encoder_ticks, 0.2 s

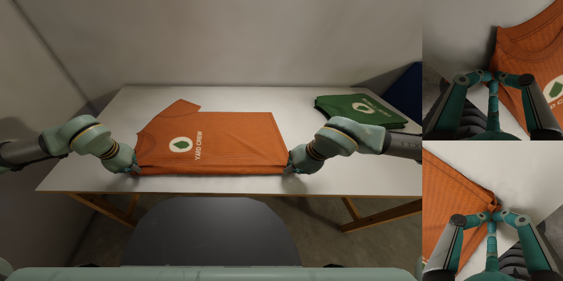R joints 92 68 -100 137 -136 95 43, 385 -297 826, 22 0 -98, -98 1 -22, 3, tips 0 -11 144, 8 3 143, -9 3 143. L joints 75 67 -79 137 -142 106 35, 388 291 826, 21 0 -98, 98 0 21, 3, tips 0 11 144, 8 -4 143, -9 -3 143. Torso joints 265. Base. Head 0 48. Camera 103 0 1299, 67 0 -74, 0 -100 0
3098,2825,906,3607,500,3126,2533,3,0,-11,144,8,3,143,-9,3,143,2897,2808,1152,3601,437,3256,2449,3,0,11,144,8,-4,143,-9,-3,143,265,0,0,2048,2049,2593

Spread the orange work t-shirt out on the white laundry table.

3097,2829,906,3617,502,3131,2535,9,0,6,134,-14,-8,127,14,-8,127,2894,2813,1152,3612,438,3260,2454,8,0,-6,134,-14,8,127,12,7,128,265,0,0,2048,2047,2593
